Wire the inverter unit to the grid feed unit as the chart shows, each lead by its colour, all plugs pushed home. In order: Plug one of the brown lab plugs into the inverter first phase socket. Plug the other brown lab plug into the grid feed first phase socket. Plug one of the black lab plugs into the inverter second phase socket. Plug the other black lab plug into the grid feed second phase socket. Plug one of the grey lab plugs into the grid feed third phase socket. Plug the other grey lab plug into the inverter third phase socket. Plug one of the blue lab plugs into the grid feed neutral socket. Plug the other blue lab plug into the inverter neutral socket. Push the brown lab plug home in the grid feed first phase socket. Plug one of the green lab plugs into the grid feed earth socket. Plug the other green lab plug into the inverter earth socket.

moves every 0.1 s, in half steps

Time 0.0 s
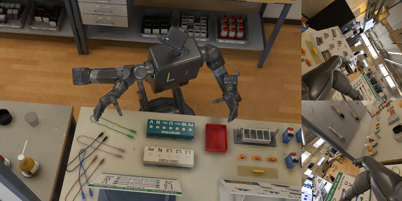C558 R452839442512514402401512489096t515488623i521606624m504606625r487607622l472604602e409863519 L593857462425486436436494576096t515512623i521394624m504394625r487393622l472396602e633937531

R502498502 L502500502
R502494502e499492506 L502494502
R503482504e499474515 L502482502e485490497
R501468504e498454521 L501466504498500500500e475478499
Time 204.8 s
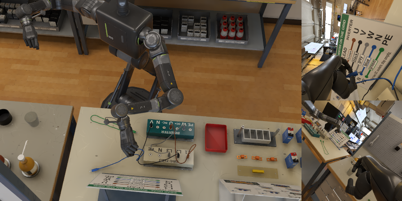C558 R341865568515591460530458415010t518529606i517565608m506543574r490540566l478539560e357865667 L486877413559575472523518596002t518466606i519444607m507455562r490457556l478458551e531863482

L592530525495508460500t500493496i501507496
L590534526493508461500t501492496i502508496
L591538528493508461500t501490495i502509495
L591542528493508461500t501488494i502511494
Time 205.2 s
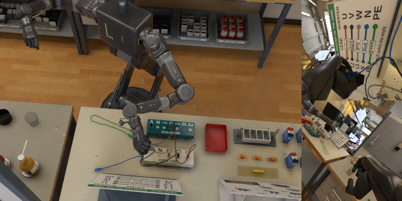C558 R341865568515591460530458415010t518529606i517565608m506543574r490540566l478539560e357865667 L504883418575556465533515593002t518466606i520444607m507455562r490457556l478458551e546861488

L586546526493508463500t501489495i501510494
L576550524494506467500t501488494i501511493
L552552517497504476500t501493496i501507496
L528554509500502488500t501493497
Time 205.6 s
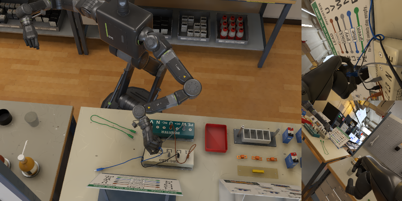C558 R341865569515591460530458415010t518529606i517565608m506543574r490540566l478539560e357865667 L517892423583540460539511591002t518466606i522444607m507455562r490457556l478458551e557859494

L511544502
L502532500
L500518498500500500500
hold
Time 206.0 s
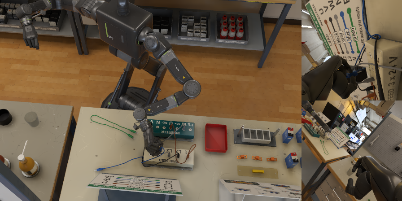C558 R341865568515591460530458415010t518529606i517565608m506543574r490540566l478539560e357865667 L518898423583539460539510591002t519466606i519444607m507455562r490457556l478458551e557861494

L500500500t500491496i501508497
hold
hold
hold
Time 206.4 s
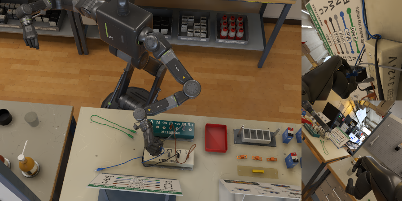C558 R341865568515591460530458415010t518529606i517565608m506543574r490540566l478539560e357865667 L518898423583539460539510591002t518466606i519444608m507455562r490457556l478458551e557861495

hold
L498500498
hold
L498500498
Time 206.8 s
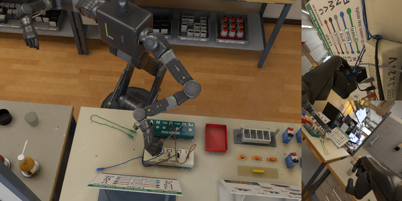C558 R341865568515591460530458415010t518529606i517565608m506543574r490540566l478539560e357865667 L517898423583539460539510591002t518466606i519444608m507455562r490457556l478458551e557861494

hold
hold
L498512500497500496500
L498526500497500493500e489510496
L498540500496500491500
